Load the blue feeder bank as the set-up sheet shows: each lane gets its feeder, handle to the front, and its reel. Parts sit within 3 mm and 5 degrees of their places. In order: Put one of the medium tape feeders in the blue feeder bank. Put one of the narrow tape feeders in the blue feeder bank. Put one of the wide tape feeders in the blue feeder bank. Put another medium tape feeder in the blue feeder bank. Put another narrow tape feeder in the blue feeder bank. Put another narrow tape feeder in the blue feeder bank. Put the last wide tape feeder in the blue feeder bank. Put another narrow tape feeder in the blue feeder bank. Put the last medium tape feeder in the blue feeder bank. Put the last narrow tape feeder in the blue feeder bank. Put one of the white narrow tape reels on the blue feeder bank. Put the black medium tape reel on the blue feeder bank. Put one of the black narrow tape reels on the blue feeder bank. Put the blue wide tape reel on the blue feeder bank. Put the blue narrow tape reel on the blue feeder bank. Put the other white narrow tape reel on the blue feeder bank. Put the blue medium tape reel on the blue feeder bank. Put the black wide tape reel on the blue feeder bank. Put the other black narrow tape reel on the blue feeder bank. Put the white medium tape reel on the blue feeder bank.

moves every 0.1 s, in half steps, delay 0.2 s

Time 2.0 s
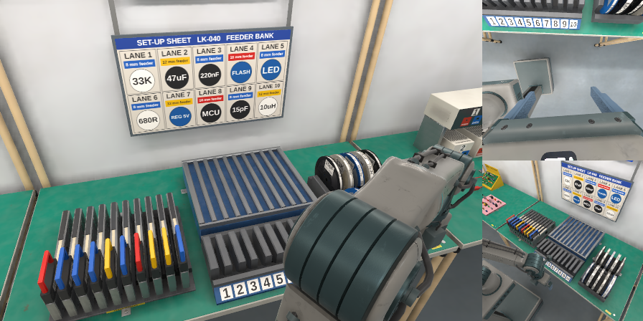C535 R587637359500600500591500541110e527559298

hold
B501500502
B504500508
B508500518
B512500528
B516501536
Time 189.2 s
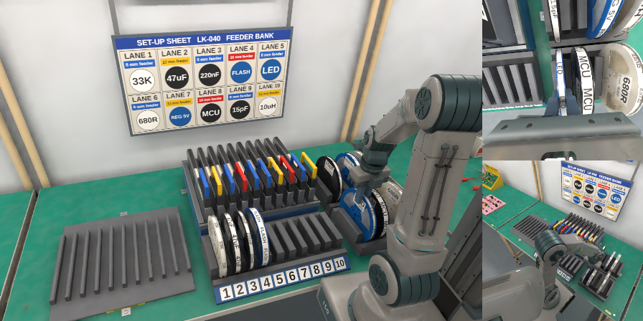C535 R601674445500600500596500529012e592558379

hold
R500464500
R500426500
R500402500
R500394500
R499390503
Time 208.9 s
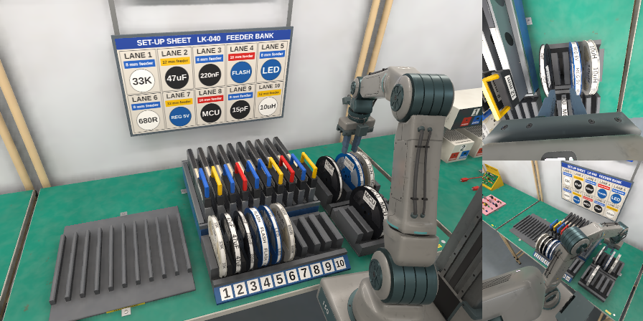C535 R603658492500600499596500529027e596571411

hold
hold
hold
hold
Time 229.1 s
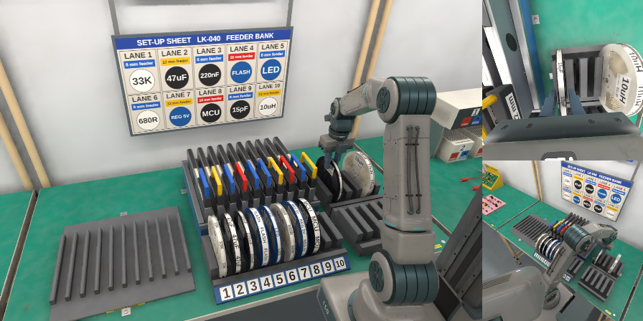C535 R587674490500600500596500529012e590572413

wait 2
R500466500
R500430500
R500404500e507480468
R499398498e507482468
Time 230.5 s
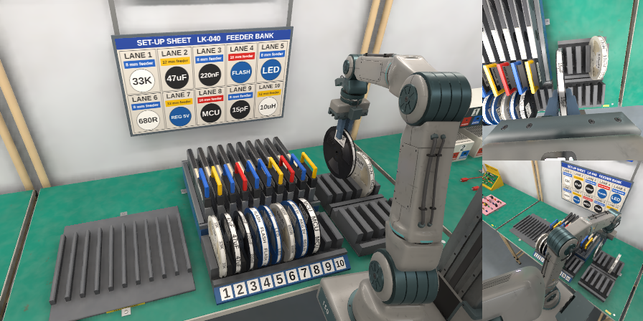C535 R586634474500600501596500529012e591560384

R486506399
R476516400
R463532411
R449544425
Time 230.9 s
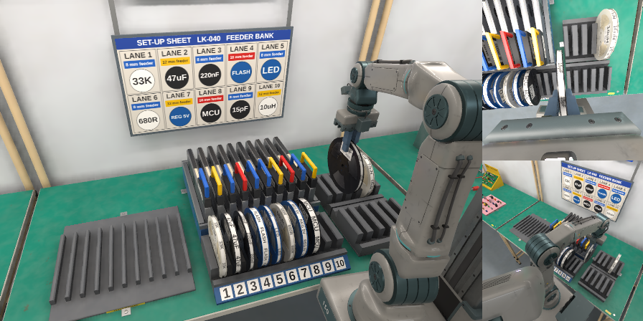C535 R584634452500600501596500529012e592557363

R440554445
R434558460
R442552474498500501500
R456540484
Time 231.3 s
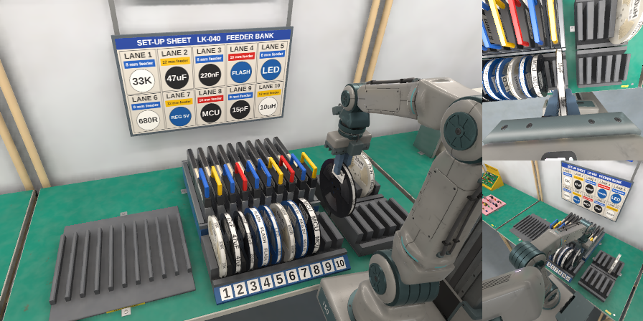C535 R573644437500600501596500529012e593557356

R476522494
R493506498
hold
hold
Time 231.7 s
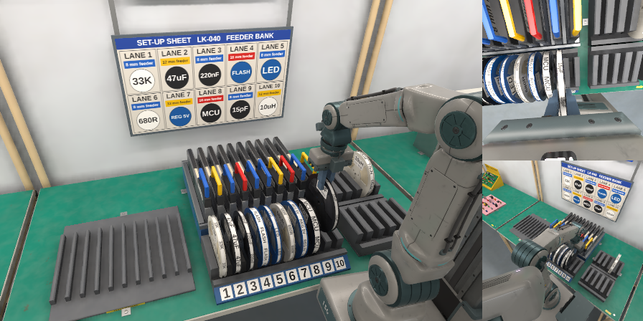C535 R565652434500600500596500529012e592557359

hold
R500498500
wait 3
R499516503
R497534503
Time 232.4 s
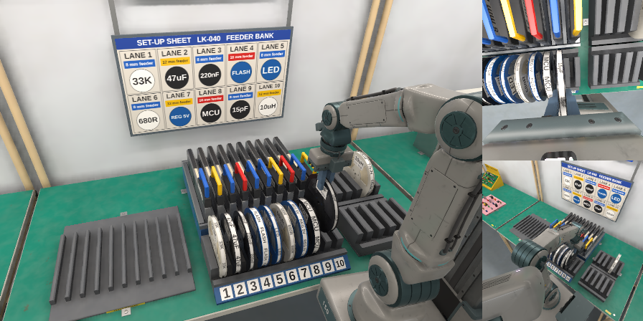C535 R565652434500600500596500529012e592557359

R499546503
R500552500
R499564498
R500570500
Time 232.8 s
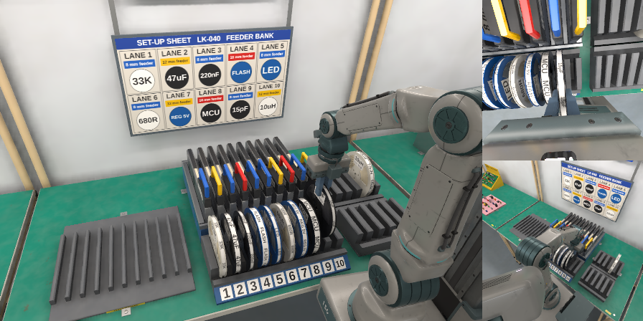C535 R565661435500600500596500529012e591557364

R500562500
R502544499
R499522498
R499506498
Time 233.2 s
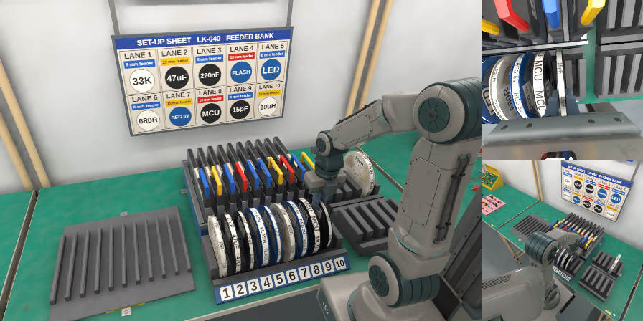C535 R565674435500600500596500529012e589558373

hold
hold
R500502500500500500510
R500500500
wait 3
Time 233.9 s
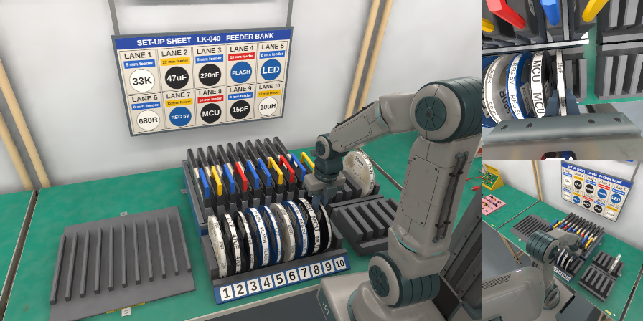C535 R565674435500600500596500529012e589558373

hold
hold
hold
hold
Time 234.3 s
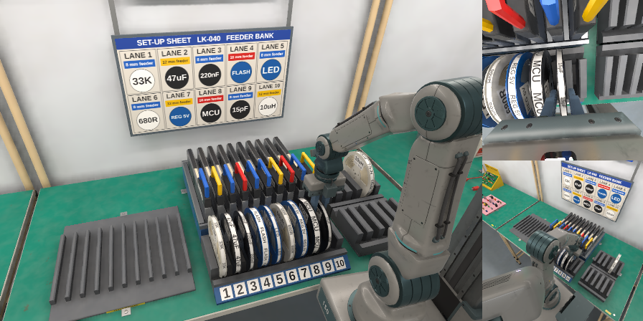C535 R565674434500600500596500529022e589558373

R500464500
R501430502
R503408503
R508406510500500500505
R526424535
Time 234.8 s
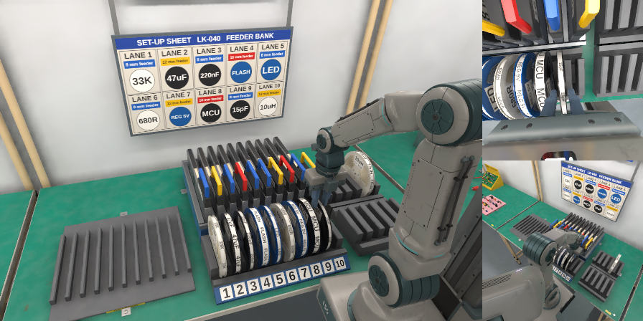C535 R565664435500600500596500529022e591557365

R547450559
R560482578
R564504581
R566514580
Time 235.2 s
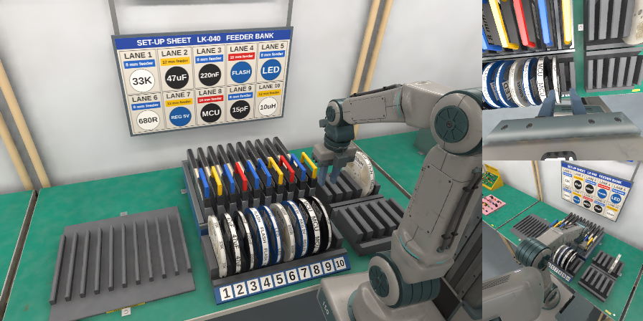C535 R572650443500600500596500529027e591557367

R566516582e506512574
R566516582
R566516582
R564514581
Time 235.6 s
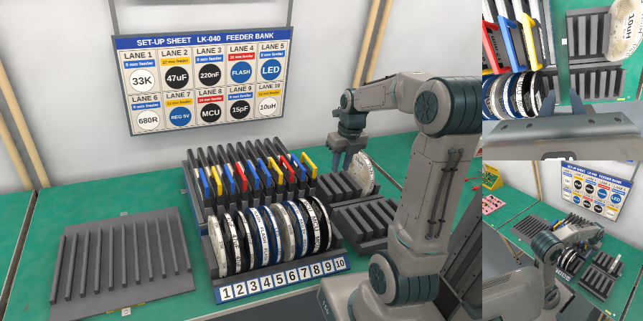C535 R586653461500600500596500529027e592559383

R564514581
R566514582
R566516580
R565516579
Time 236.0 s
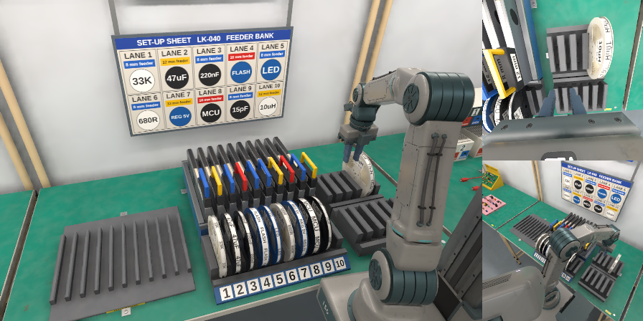C535 R600656478500600500596500529027e595565399

R562514575e529540568
R551512564e528536558
R539508548e520530542
R520504525e510516522
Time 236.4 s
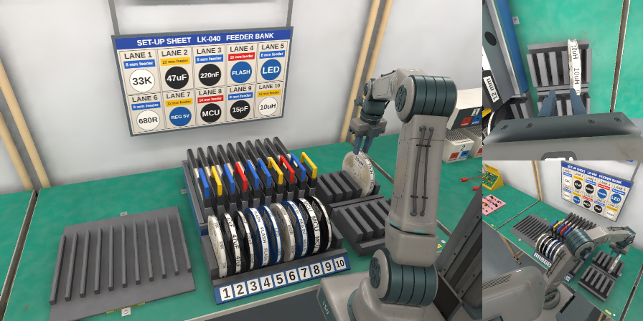C535 R612659493500600500596500529027e599571411

hold
hold
hold
R500500500
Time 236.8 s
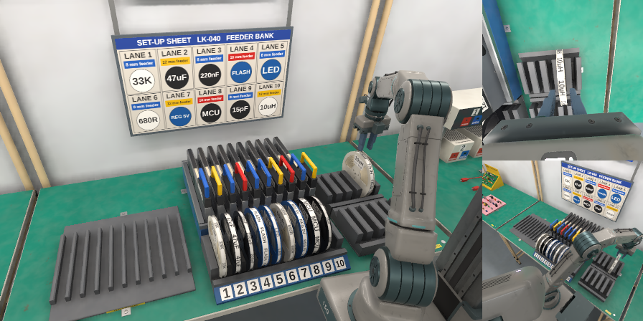C535 R618660499500600500596500529027e602575417

hold
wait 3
R500522500
R498544501
R498558501
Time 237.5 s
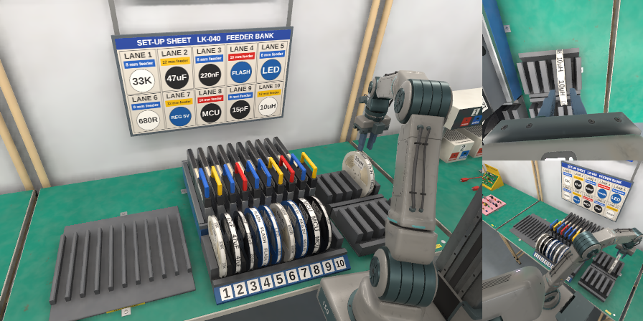C535 R618661499500600500596500529027e602576417

R500556500
R500540500
R500522500
R499510498
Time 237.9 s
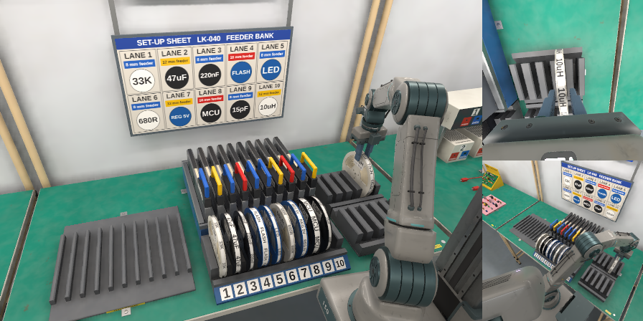C535 R618672500500600500596500529027e602578421

hold
hold
R500498500500500500472
hold
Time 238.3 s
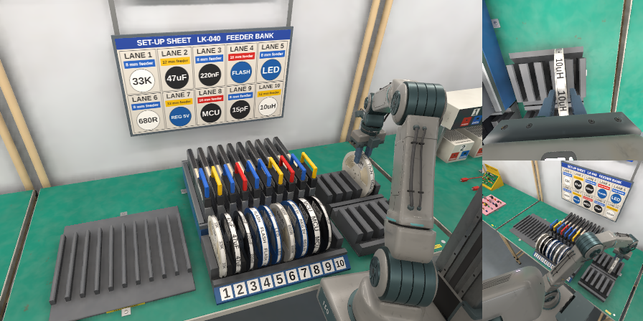C535 R617674499500600500596500529027e602578421

hold
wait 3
R500462500
R501422502
R500396500
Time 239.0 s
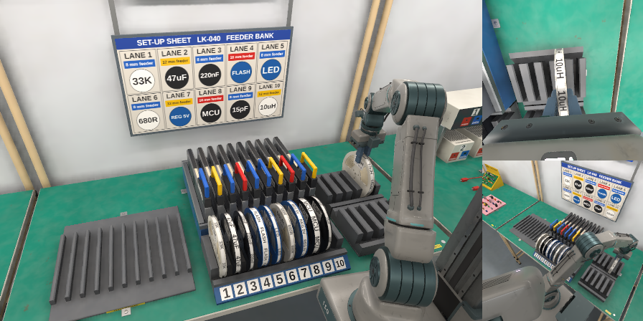C535 R618673499500600500596500529017e602578420

R499390496
R494394479
R490408455
R485438424
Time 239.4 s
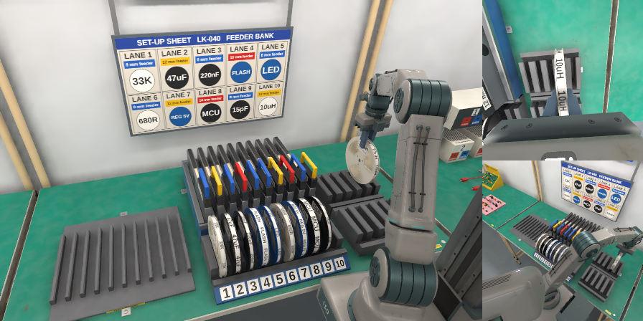C535 R617651499500600500596500529017e601573413

R480468403
R477488391
R476496387
R474500388
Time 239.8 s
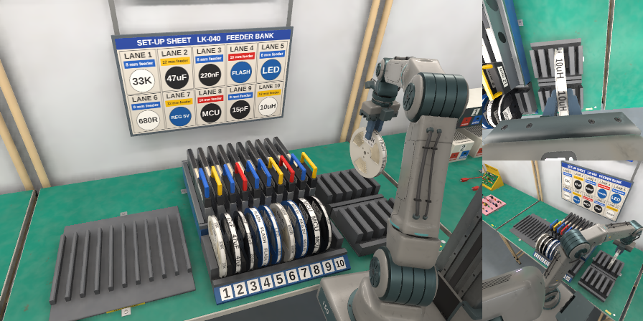C535 R613640482500600501596500529017e597563394

R469502392
R457506399
R442512406
R426520420
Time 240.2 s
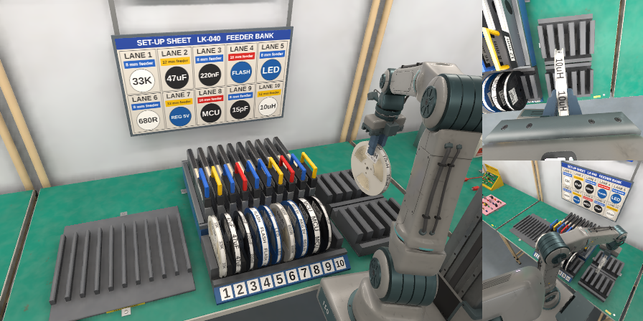C535 R608641461500600501596500529017e595558377

R415524435
R407530451
R405532462e488500483
R418528473e487500494
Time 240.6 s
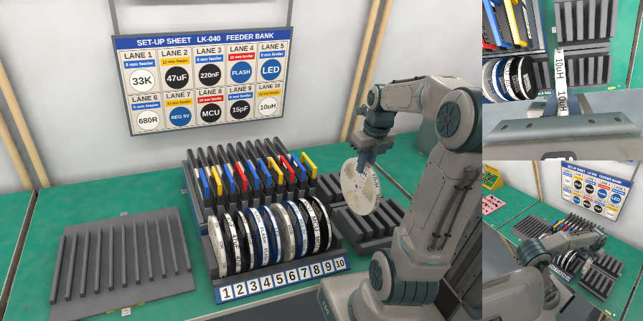C535 R591646442500600500596500529017e593557359

R437520480
R466510489
hold
hold
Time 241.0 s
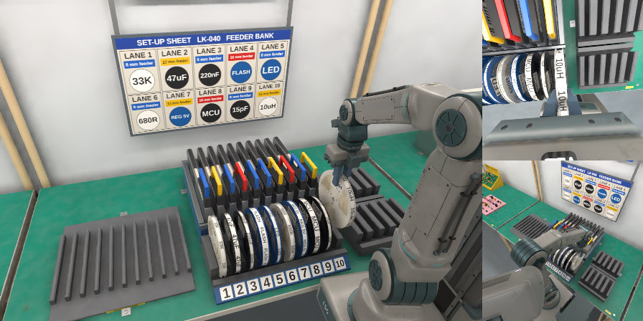C535 R575651437500600500596500529017e591557358

hold
R500498500
hold
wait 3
R500514500
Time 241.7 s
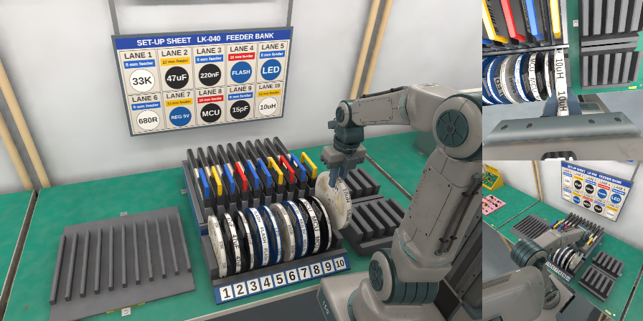C535 R575651437500600500596500529017e591557358

R500532500499500498500
R500546500
R500554500
R502564499
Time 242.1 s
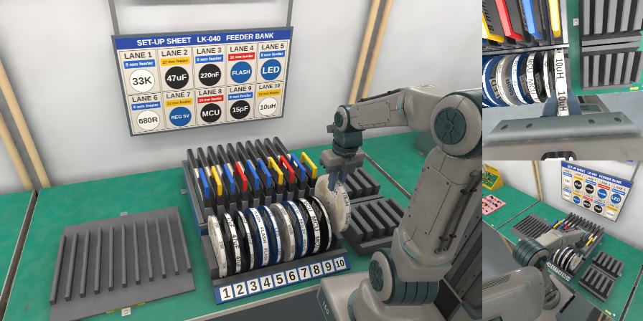C535 R575657437501600500596499529017e591557362

R502570499
R500560500
R500544500
R500522500
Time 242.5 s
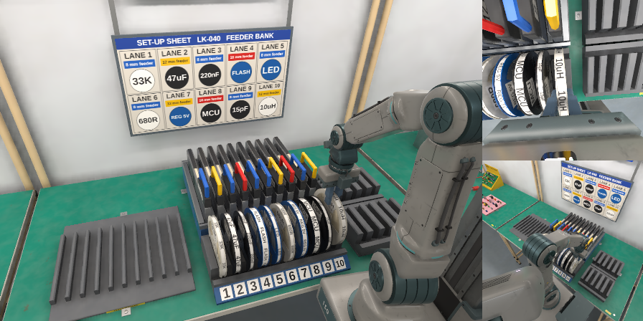C535 R575671437501600500596499529017e590557371

R501506497
hold
hold
R500502500499500498510
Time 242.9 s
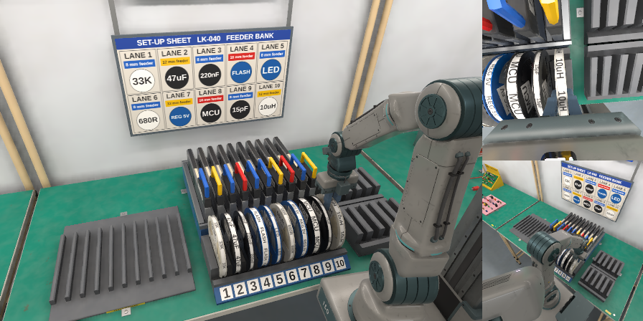C535 R575674437501600500596499529017e590557373

R500500500
hold
hold
hold
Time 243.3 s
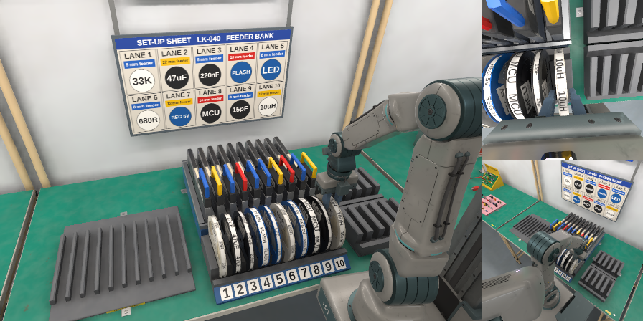C535 R575674437501600500596499529027e590557373

hold
hold
R500462500
R500422500
R496398495501500502500
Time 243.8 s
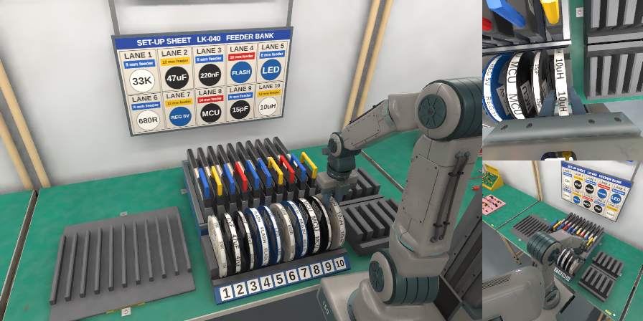C535 R575673437501600500596499529027e590557371

R488394491499500503540
R475396484498500501540
R460402472500500500540e498504441
R443414459500500500521e497506444
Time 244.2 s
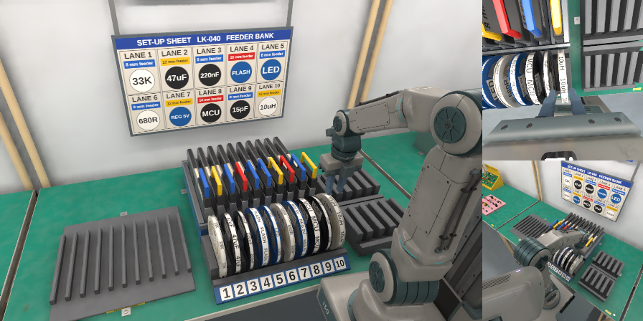C535 R573652436500600500596500529044e592557356

R433430452e498506454
R437452455
R448470463
R472486481
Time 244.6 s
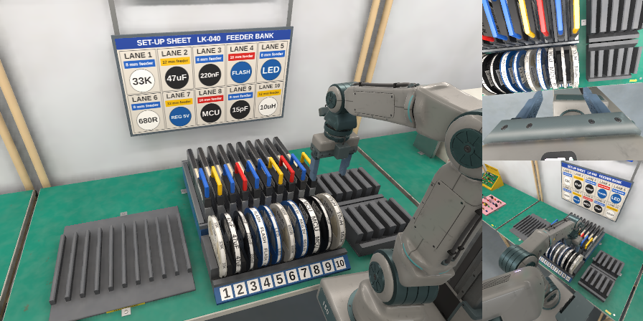C535 R561635427501600500596499529080e591558346

R491496493
hold
hold
hold
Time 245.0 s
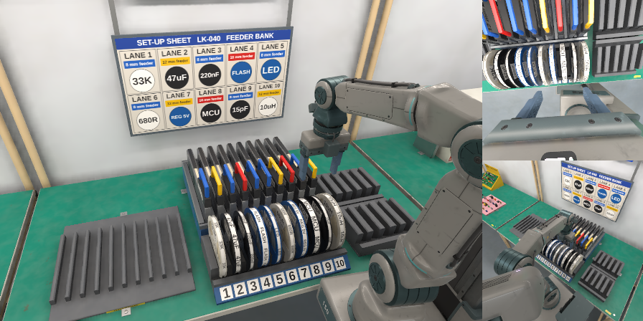C535 R556632423500600500596500529080e592558345

hold
hold
hold
hold
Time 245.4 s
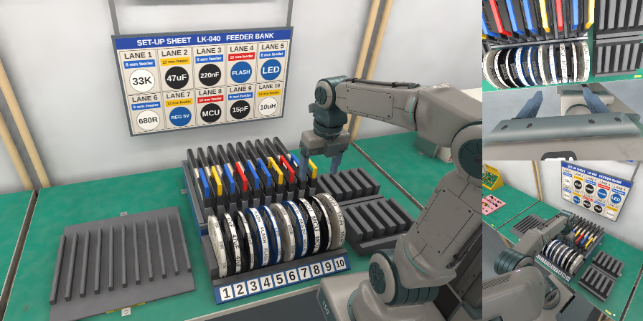C535 R556632423500600500596500529080e592558345

hold
hold
hold
hold
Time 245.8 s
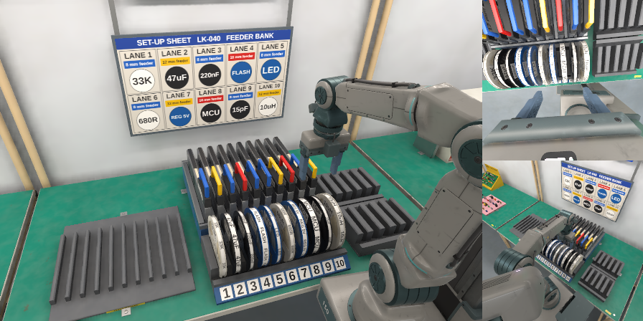C535 R556632423500600500596500529080e592558345

done
